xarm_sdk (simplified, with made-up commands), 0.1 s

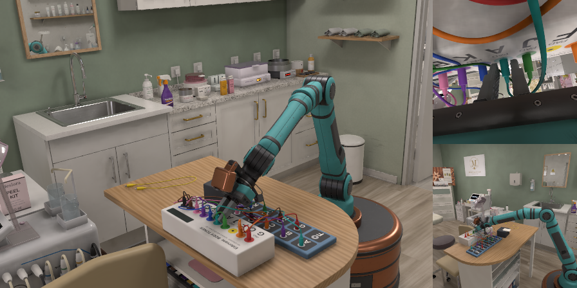R 1022 161 93, 79 -7 -61, 9 100 0, 19. Base. Camera 1858 1048 740, -65 -69 -32, -71 70 -6
arm.set_servo_cartesian([1021.6, 161.4, 93.1, 179.7, 52.7, 174.4])
arm.set_gripper_position(148)
base.move(0.0, 0.0, 0.0)

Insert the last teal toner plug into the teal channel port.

arm.set_servo_cartesian([1020.5, 161.3, 96.9, 179.8, 52.4, 174.3])
arm.set_gripper_position(202)
base.move(-0.1, 0.1, 0.0)
